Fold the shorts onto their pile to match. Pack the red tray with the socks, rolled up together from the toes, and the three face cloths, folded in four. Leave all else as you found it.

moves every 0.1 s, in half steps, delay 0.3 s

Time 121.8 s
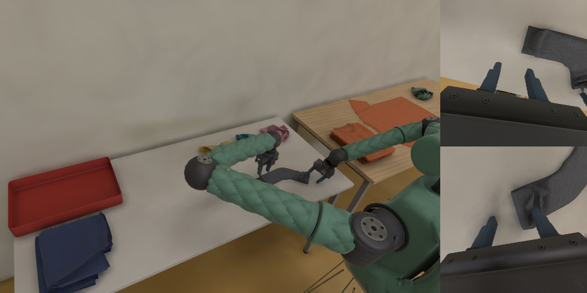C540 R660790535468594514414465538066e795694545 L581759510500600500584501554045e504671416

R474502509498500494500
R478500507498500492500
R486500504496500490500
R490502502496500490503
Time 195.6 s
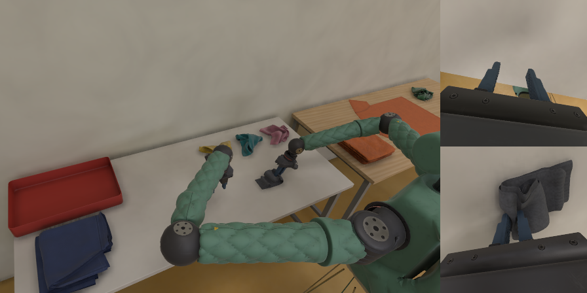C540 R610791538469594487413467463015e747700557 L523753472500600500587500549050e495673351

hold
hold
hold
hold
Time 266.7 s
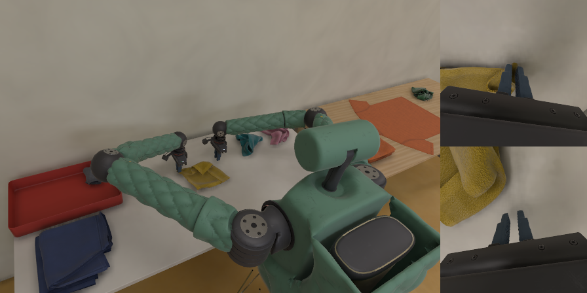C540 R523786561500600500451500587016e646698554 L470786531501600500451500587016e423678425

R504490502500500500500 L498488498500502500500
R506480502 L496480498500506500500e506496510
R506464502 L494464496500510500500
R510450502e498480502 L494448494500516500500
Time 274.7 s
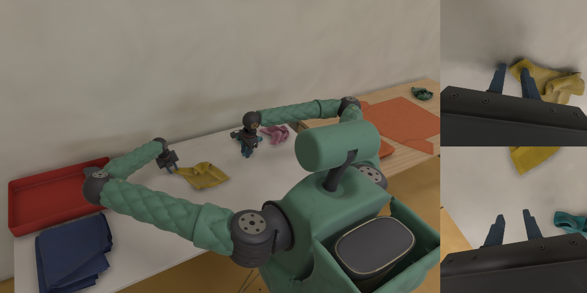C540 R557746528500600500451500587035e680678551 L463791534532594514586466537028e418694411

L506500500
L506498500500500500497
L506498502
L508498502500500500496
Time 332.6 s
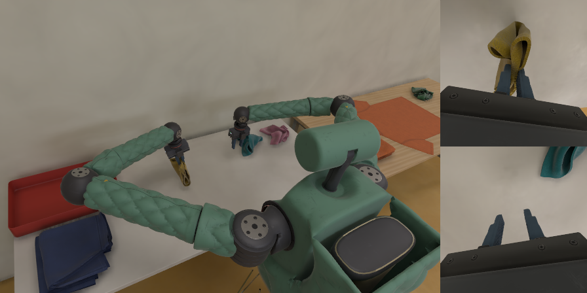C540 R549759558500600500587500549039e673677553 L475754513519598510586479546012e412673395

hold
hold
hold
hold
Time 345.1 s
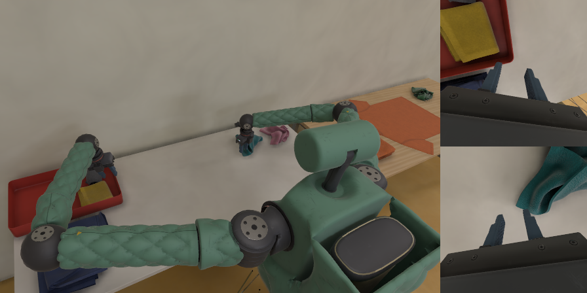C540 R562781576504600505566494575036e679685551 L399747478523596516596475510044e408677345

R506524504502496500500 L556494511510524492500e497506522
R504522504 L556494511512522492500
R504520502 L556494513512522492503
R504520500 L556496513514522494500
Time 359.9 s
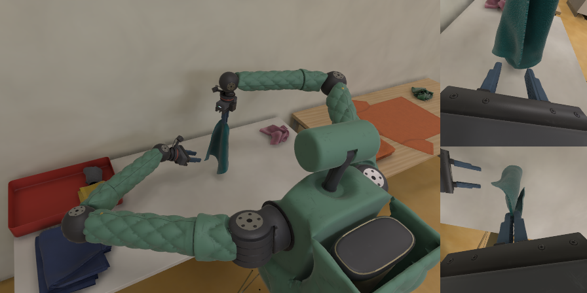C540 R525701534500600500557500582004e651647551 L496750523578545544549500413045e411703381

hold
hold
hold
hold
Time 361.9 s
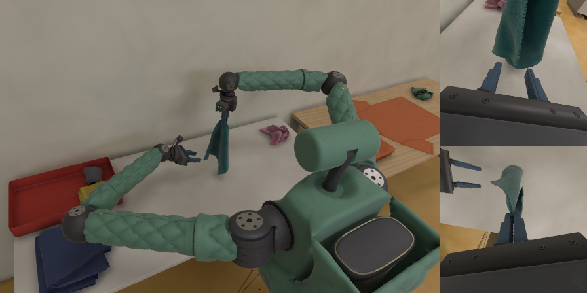C540 R525701534500600500557500582004e651647551 L496750523578545544549500413045e411703381

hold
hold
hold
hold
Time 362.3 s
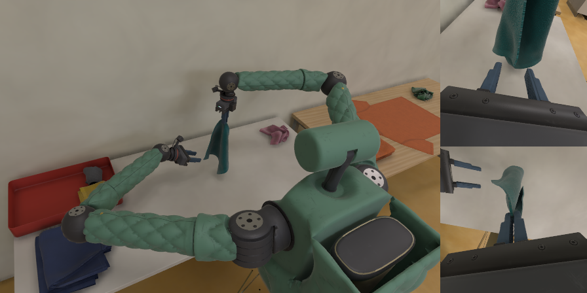C540 R525701534500600500557500582004e651647551 L496750523578545544549500413045e411703381

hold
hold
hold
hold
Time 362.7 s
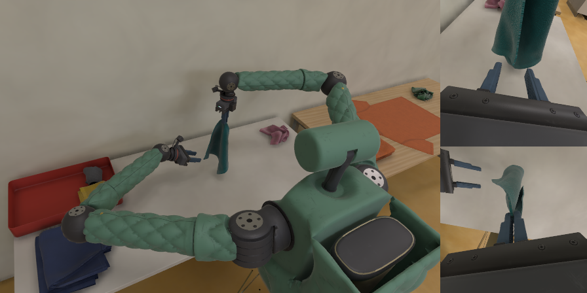C540 R525701534500600500557500582004e651647551 L496750523578545544549500413045e411703381

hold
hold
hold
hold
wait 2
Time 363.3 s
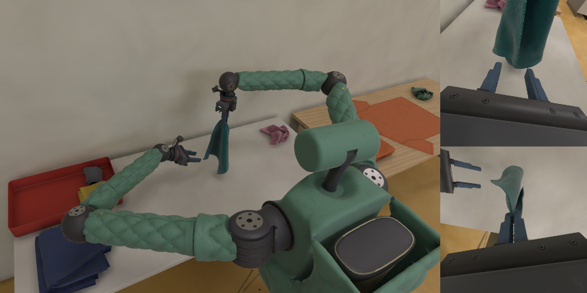C540 R525701534500600500557500582004e651647551 L496750523578545544549500413045e411703381

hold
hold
L516504504
L528512509500500500497
L536516513e509514538
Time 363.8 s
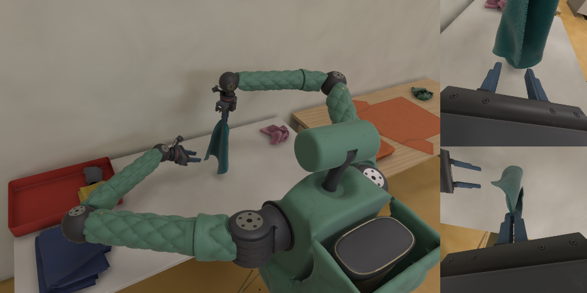C540 R525701534500600500557500582004e651647551 L496750523578545544549500413045e411703381

L536514513
L534514513
L534516511
L534514511
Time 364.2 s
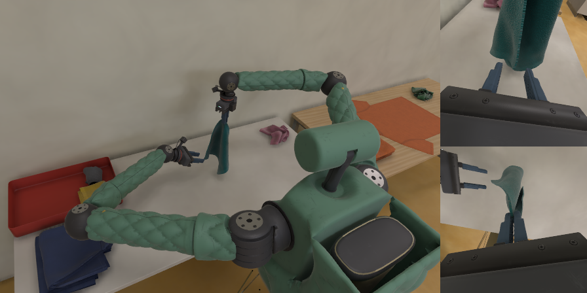C540 R525701534500600500557500582004e651647551 L501753525578545543549500413042e411704384

L534512511
L522508509
hold
hold
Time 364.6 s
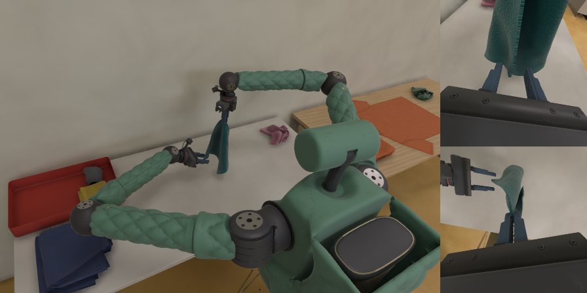C540 R525701534500600500557500582004e651647551 L507757527578545543549500413042e413706390

hold
L502496498
hold
hold
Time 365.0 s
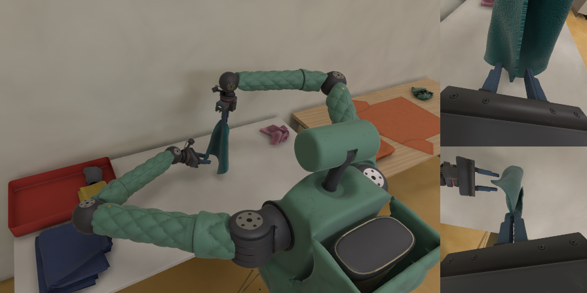C540 R525701534500600500557500582004e651647551 L509758528578545543549500413042e414707392

hold
L504498498500500500460
L502496498500500500460e504500514
L502496500500500502460e504500514
L502496500500500502460e504504512
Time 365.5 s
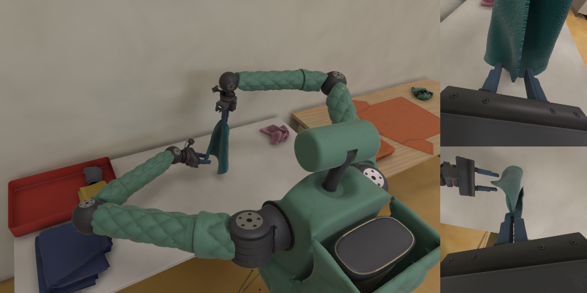C540 R525701534500600500557500582004e651647551 L509758528578545543549500413042e414707392

hold
hold
hold
hold
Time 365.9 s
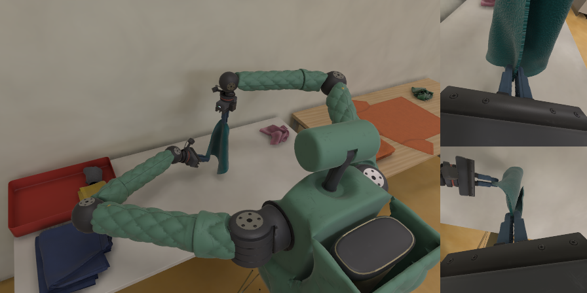C540 R525701534500600500557500582004e651647551 L509758528578545543549500413003e413706392

hold
hold
R504498498 L502496498
R510500496500494500500 L496490490496500506500
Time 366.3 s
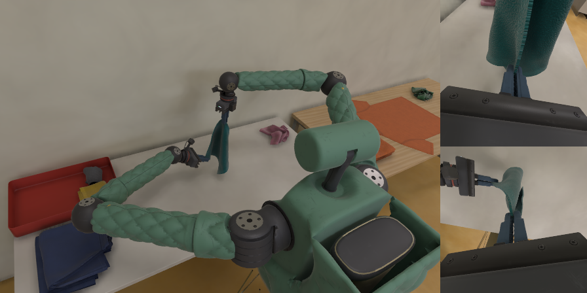C540 R525701534500600500557500582004e651647551 L509758528578545543549500413003e413706392

R516502494500486500500 L491484480494500512500
R520502495500480502500 L487478474492500518500
R520502493500478502500 L483480470489500520500
R522504493500476500500 L481476467487500522500e494436504
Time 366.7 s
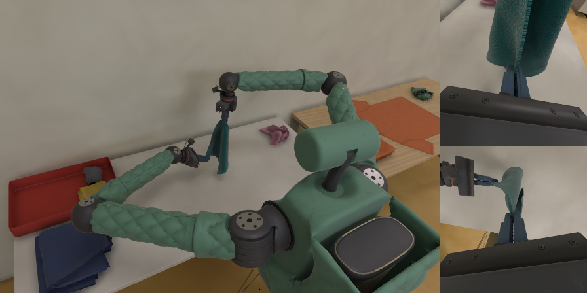C540 R526701533501600500556500583004e651647551 L508758527577547543549500413003e413704392

R522506493500476500500 L481476467485500522500e496434506
R522508491500474500500 L481474465485500524500
R522508491500472500500 L479472463485500524500
R522510489500472500500 L479470461485500526500
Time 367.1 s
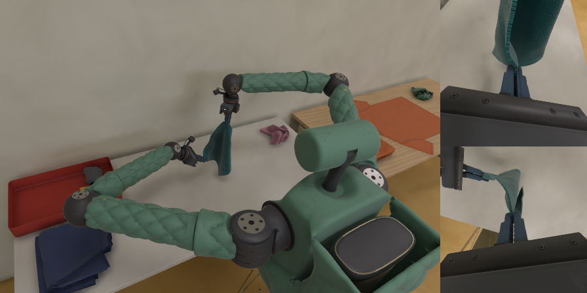C540 R529702532500600500542500591004e655649551 L504754521570559540549501413003e411692389

R522510489500472500500 L479468463485500526500
R522512489500470500500e506514502 L483464464485500526500e504442506
R520514489500468500500 L483464464485500526500
R520514487500468500500 L485462462483502528500
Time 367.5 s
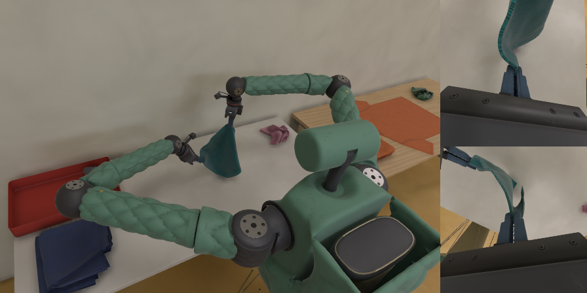C540 R533705530500600500524500597004e658652552 L499748514559574533549500413003e410678387

R518516486500470500500 L485462464483502528500
R516516484500470500500 L487460464483500528500
R514520484500470500500 L487460466485500526500e512448516
R514520484500472500500 L489458468485500526500
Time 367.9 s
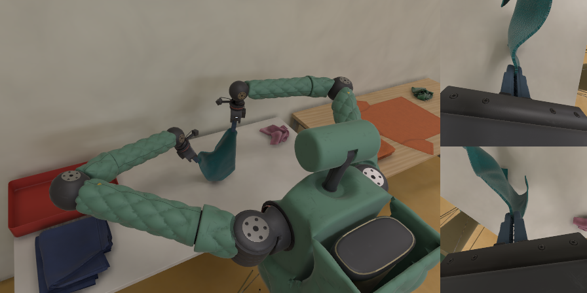C540 R537708528500600500501500600004e661654552 L495741506544586525549500413003e410665385

R512518484500472500500 L491458468485500526500
R512518484500472500500 L493460470485500524500
R510518486500474500500e494512502 L495464472485502522500
R508518486500476500500 L497464474487502522500
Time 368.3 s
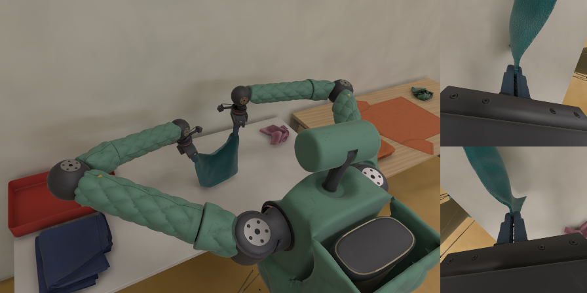C540 R540713525500600500481500598004e663657552 L491734499527595516549500413003e412654385

R506516486500478500500 L497464476487500520500
R508516486500480500500 L497468478490500518500
R508512488500482500500 L496472482492500516500
R506506492 L498482488494500510500
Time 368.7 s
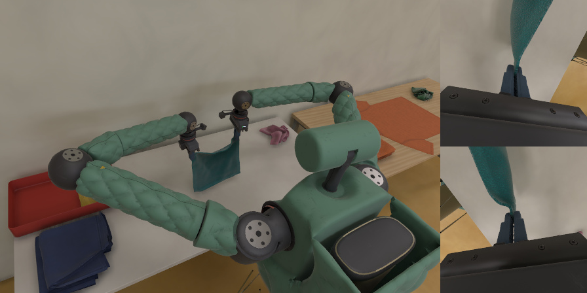C540 R541717522500600500462500593004e664659552 L489726494511599506549500413003e414646387

R502500496500496500500
hold
L502498498
hold
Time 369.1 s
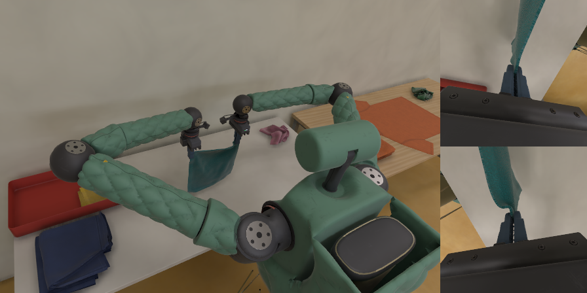C540 R542720520500600500452500588004e664661553 L488721490500600500549500413003e416640389

R504498498
L504496498
R504498498
hold
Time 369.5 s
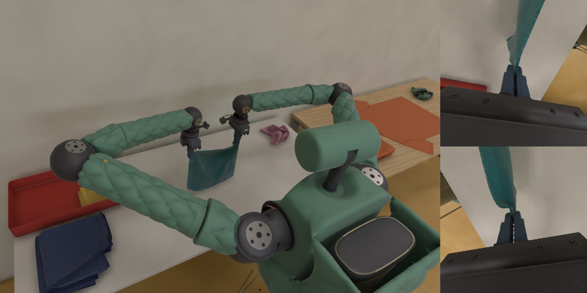C540 R542720520501600500451500587004e664661553 L488721490500600500549500413003e416640389

L504498498
hold
hold
hold
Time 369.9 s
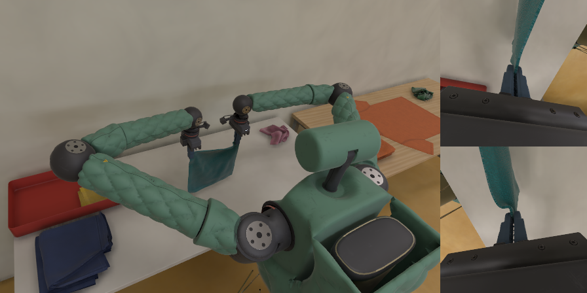C540 R542720520501600500451500587004e664661553 L488721490500600500549500413003e416640389

hold
hold
hold
hold
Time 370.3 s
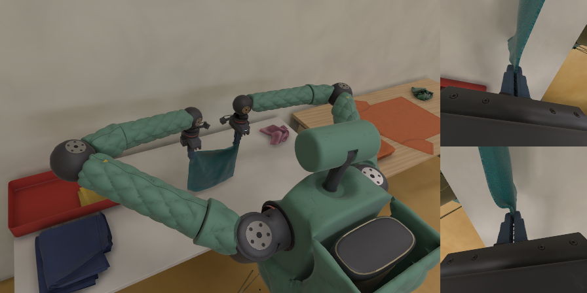C540 R542720520501600500451500587004e664661553 L488721490500600500549500413003e416640389

hold
hold
hold
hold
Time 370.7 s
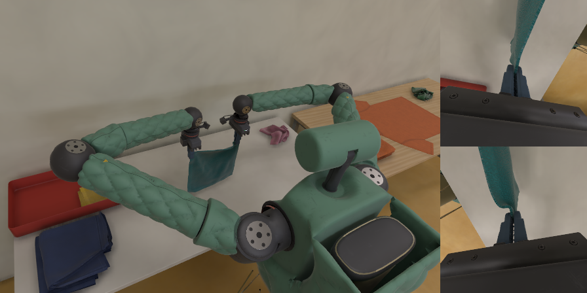C540 R542720520501600500451500587004e664661553 L488721490500600500549500413003e416640389

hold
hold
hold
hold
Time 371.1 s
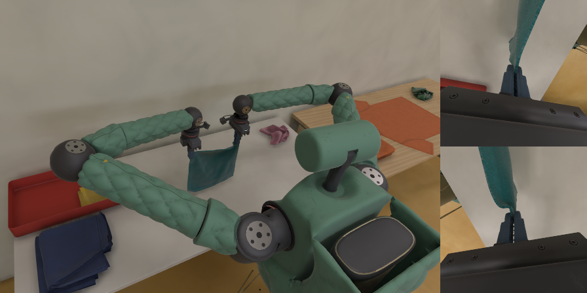C540 R542720520501600500451500587004e664661553 L488721490500600500549500413003e416640389

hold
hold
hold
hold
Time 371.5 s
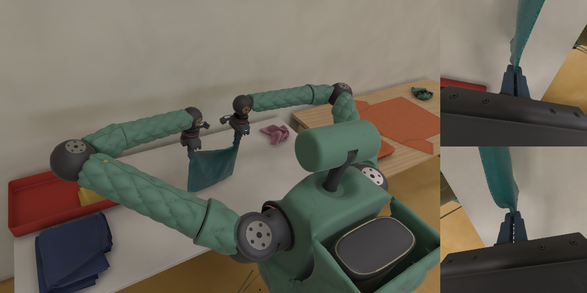C540 R542720520501600500451500587004e664661553 L488721490500600500549500413003e416640389

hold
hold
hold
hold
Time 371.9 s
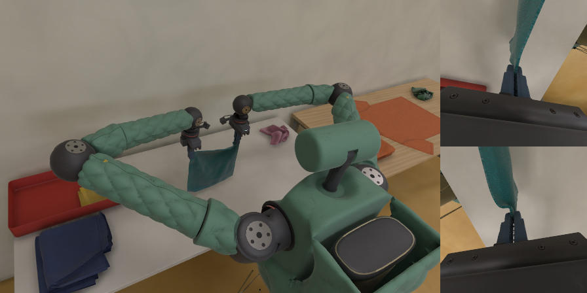C540 R542720520501600500451500587004e664661553 L488721490500600500549500413003e416640389

R502520502 L500508500
R502544506 L498522504e501512520
R500550510 L496528508e501512522
R498540514 L492524512e501514522
R494528518 L490518516e501514522
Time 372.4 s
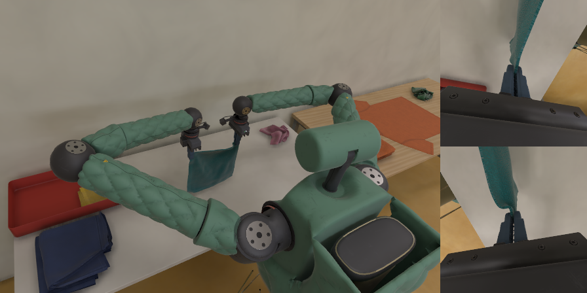C540 R542723520501600500451500587004e664662553 L488723490500600500549500413003e416640389

R489522524 L487516522e503512526
R485514530 L485512530
R481512534 L483512536
R479514539e480514503 L479514539
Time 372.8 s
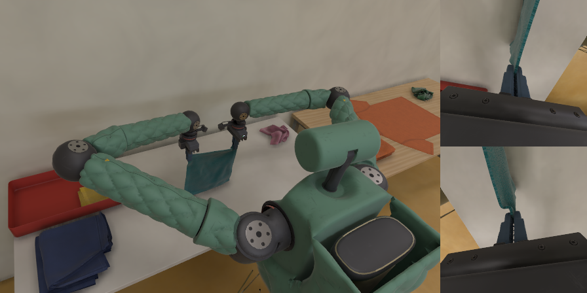C540 R541732524501600500451500587004e663667553 L486728493500600500549500413003e416642391

R479516539e480514503 L479516541
R479522541e478518503 L479522541
R479530541e474524503 L479530541
R477536543e474528503 L477536543
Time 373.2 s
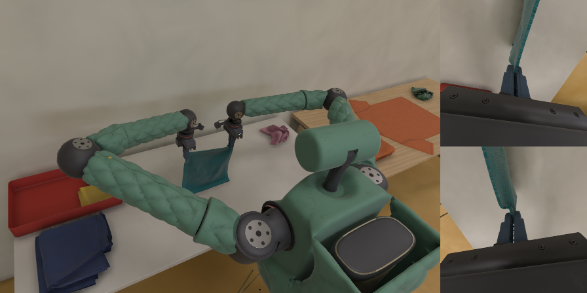C540 R536735532501600500451500587004e660670554 L481732501500600500549499413003e417644396

R477540543e472528501 L477542543
R477544541e470530501 L477544541e509534544
R479542539e468528501 L479544537
R481538538 L481534538e509526544
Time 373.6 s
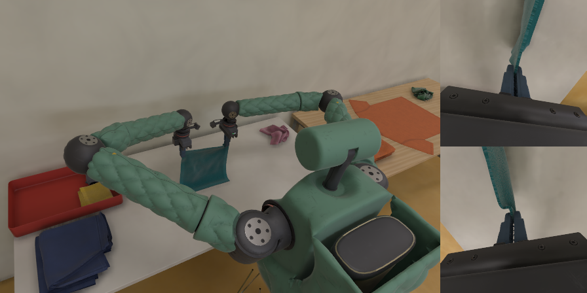C540 R531742541501600500451501587004e657673554 L477739510500600500549499413003e418647403

R483542534 L483540534e509528542
R483534532 L483534534
R485540530 L485540530
R485536530 L485536528
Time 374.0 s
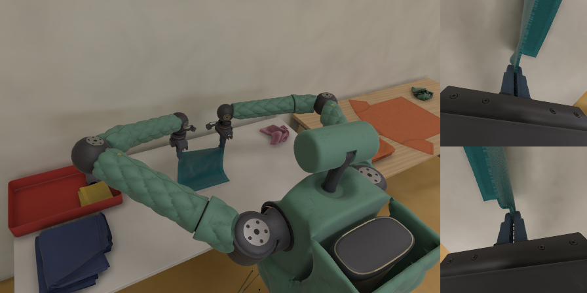C540 R526752549501600500451500587004e652677555 L472749519500600499549499413003e419653409

R487532526 L487530526
R494520514 L494518514
hold
L502496498
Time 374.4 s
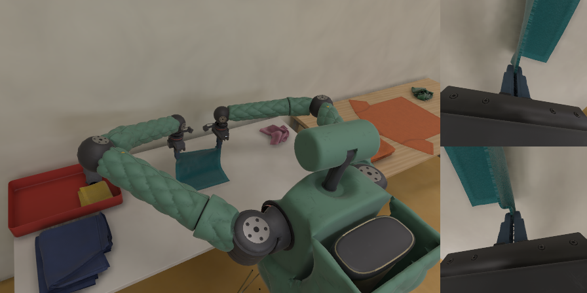C540 R523760556501600500451500587004e648681555 L468757525500600500549499413003e421657415

hold
hold
hold
R500498500
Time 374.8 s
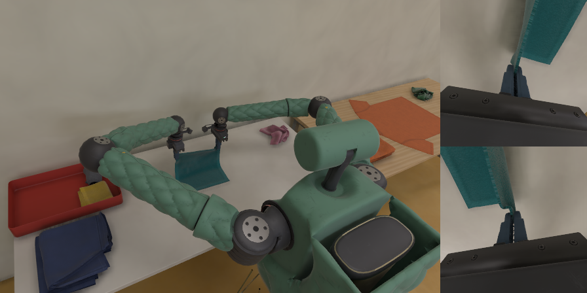C540 R522762557500600500451500587004e647682555 L467759527500600500549500413003e421658416

R500496500 L500498500
R500496500
hold
hold
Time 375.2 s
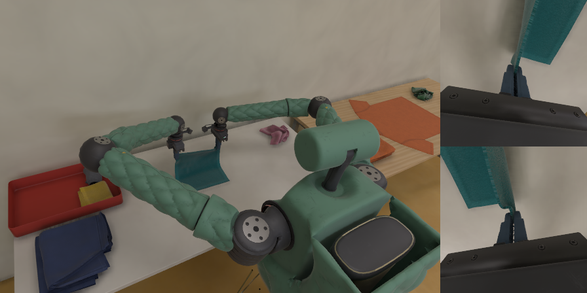C540 R522762557501600500451500587004e647683555 L467759527500600500549500413003e421659417

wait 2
R511502480508500506500 L508502484508500504500e500500500
R519506462516500510500 L515508466518500510500
R523510453522500513500 L521510457522500513500
R523512453522498513500 L521512455522500513500
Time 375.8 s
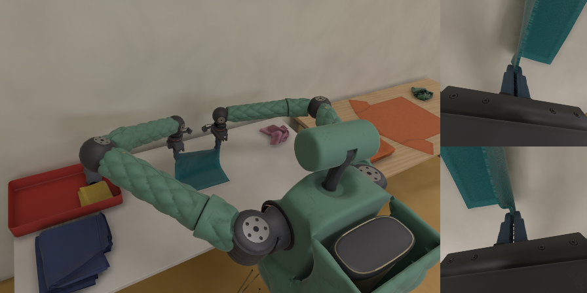C540 R522762558500600500451500587004e646683555 L467759527500600500549500413003e421659417

R523518453522500513500 L521518457524500513500
R521522453524500513500 L519526456524500513500
R521524455524500515500 L519528458524500515500
R523528455526500515500 L519530458526500515500e492524486
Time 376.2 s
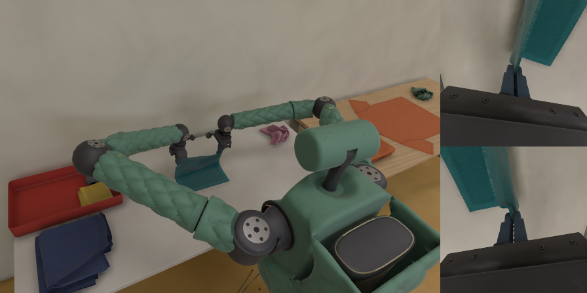C540 R526764549493599514452484586004e653683555 L470761519492599513548515414003e418657409

R523532455526500515500 L519534458526500515500
R521534459526500515500 L519536462526500515500
R519536464526500515500 L517542466526500515500
R519538468524500513500e492540496 L517542472526500515500
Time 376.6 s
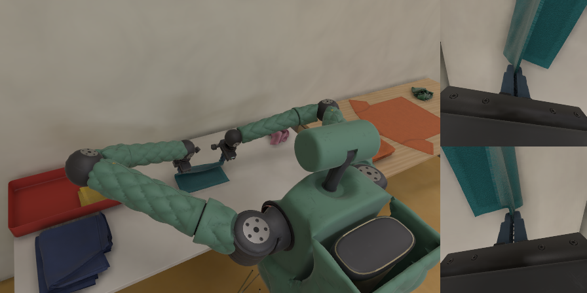C540 R530770540483594531455465582004e657686554 L474768510483594531546535418003e415661402

R515538472522500513500e492540496 L515542476522500513500
R515536478518500510500e496538496 L513538480518500510500
R512532482516500508500e496524500 L512536482516500508500e498566494
R512534482516500508500e492540494 L510536484516500508500e494584486
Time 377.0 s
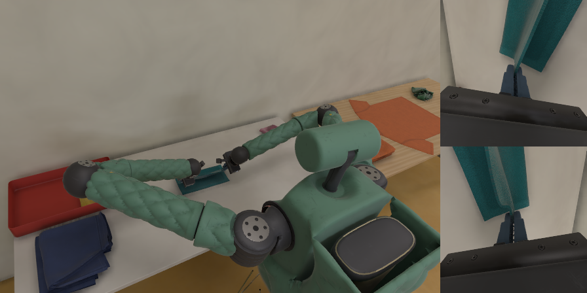C540 R533778532474585547459447574004e658694554 L477777503474584547541554426003e413671399

R506528486516500508500 L506532488516500510500
R506528490516500508500 L506530492516500508500
R504514498 L504516496512500506500
hold
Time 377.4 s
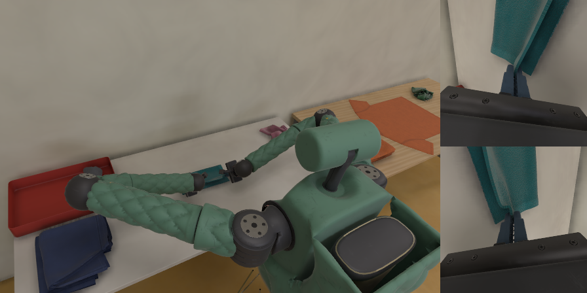C540 R536785528469576556463435567004e657701553 L479785500469576556538564433003e412684396

R504498500
hold
R502498500502500502500 L502498500
hold
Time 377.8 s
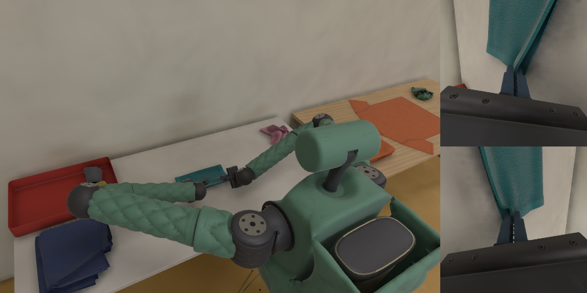C540 R536789527466571561465430562004e657706552 L479789499466570562535571439003e412691395

R502498500500500500510 L502498500498500500510
R502496502500500500504 L500498502498500500506
R500496504500500500510 L500498504500500500511
R500496504 L500496504
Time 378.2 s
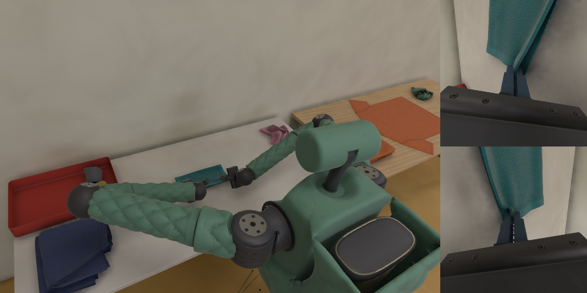C540 R536790527465571562466429562004e657706552 L480789499465570562535571439003e412691395

R500494502500500500516 L500494504500500500514
R500492502 L500492502
R502494500 L502492500
R504492496 L504492496
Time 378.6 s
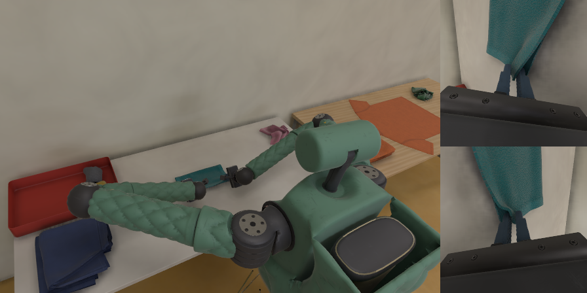C540 R536789528466571562465429562014e657706552 L479789500466571562535571438014e412690396

R508492488 L508492488
R513494480 L513492480
R519496470e498502500 L519494470
R523496463 L523496465
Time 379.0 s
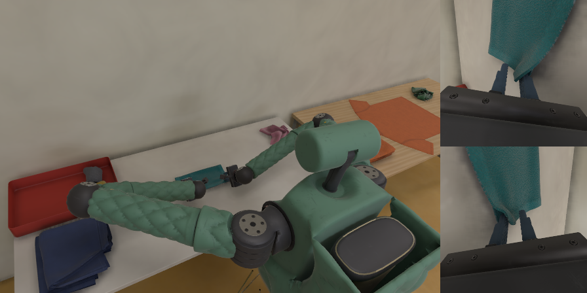C540 R536788528466571562465429562023e657705552 L479788500466571562535570438022e412690395

R519496468 L519496470
L512496484
R504496496 L504496496
hold
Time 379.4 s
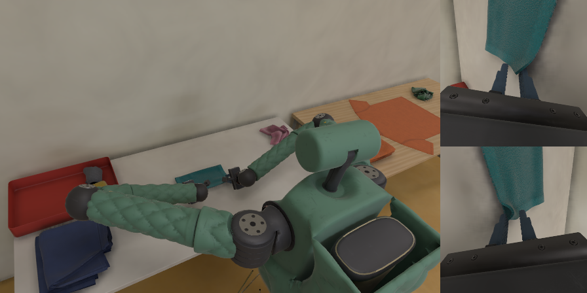C540 R539788522466571562465429562023e657706552 L482787494466571562535570438022e412691393

hold
R506486498492506502503 L502486494498492492503e502488506
R512474496484512502505 L502476490494486484505e498482496
R520470499480514501500 L502470490493482480500
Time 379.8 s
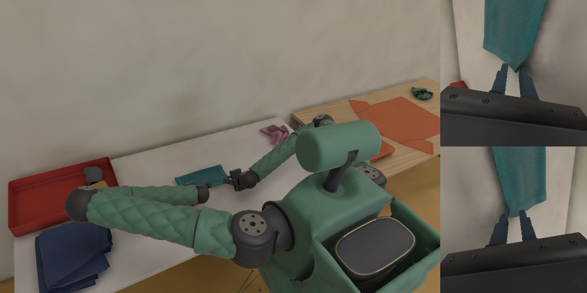C540 R540787520466571562465429562023e657707552 L483787492466571562535570438022e411691392

R522470501478514501506 L500474492491480478507
R524470507478514499500 L498474494491480478500
R524472511480514499500 L498476496491482480500
R524474515480514501500 L500482496493482480500
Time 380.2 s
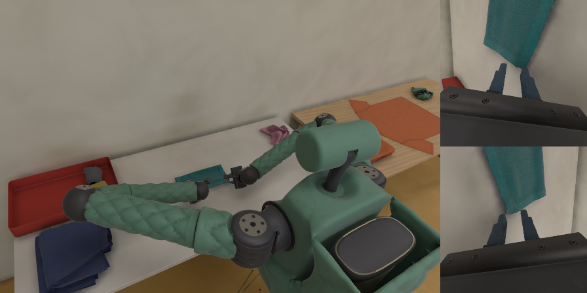C540 R542784520469576557470435570028e661705552 L483784491468576556546565439027e411689390

R524474517480516501500 L500486496493480478500
R527474521480520501500e536480497 L500488498493476480500
R527476523482526502503 L500490500490470482503
R533476531484530500500 L500492504490468482500e503498520
